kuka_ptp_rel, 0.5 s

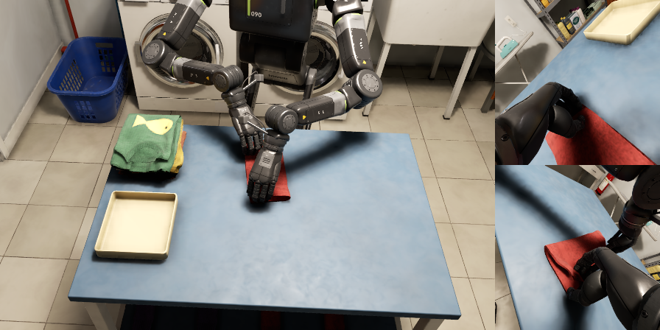R joints 55 19 -68 101 43 -68 21, 447 54 22, 0 0 -100, 63 78 0, 37, tips 15 21 124, 21 73 125, 4 74 125, -13 73 121, -28 75 109. L joints 60 26 -60 78 37 -66 44, 621 122 21, -1 -7 -100, -100 6 0, 17, tips 16 -35 121, 21 -65 124, 4 -69 124, -13 -69 121, -27 -71 109. Torso joints 286. Base. Camera 1453 332 1034, -66 -19 -73, -29 96 2

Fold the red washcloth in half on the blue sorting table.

R: PTP_REL {A1 -0.01, A2 0.07, A3 0.01, A4 0.10, A5 0.00, A6 -0.02, A7 0.02}
R: GRIP(35.0)
R: SET_middle({middle_x 0.0, middle_y -0.9, middle_z 0.1})
L: PTP_REL {A1 0.05, A2 -0.08, A3 0.02, A4 -0.16, A5 0.03, A6 0.03, A7 -0.08}
L: GRIP(45.9)
L: SET_thumb({thumb_x -2.8, thumb_y 33.6, thumb_z 7.4})
L: SET_index({index_x 0.0, index_y -11.0, index_z 2.8})
L: SET_middle({middle_x 0.0, middle_y -5.1, middle_z 2.1})
L: SET_ring({ring_x 0.0, ring_y -4.3, ring_z 0.1})
L: SET_little({little_x -0.1, little_y -4.4, little_z 0.0})
